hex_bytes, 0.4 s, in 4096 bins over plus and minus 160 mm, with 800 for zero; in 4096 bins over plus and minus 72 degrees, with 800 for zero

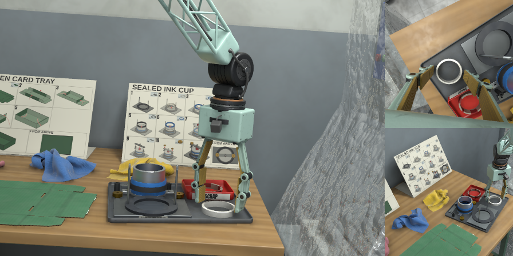R 99 411 1227, 0 100 0, -86 0 51, 102. Camera 451, 1 18 98, 100 -7 0

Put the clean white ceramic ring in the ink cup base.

80480483D8008008006BE
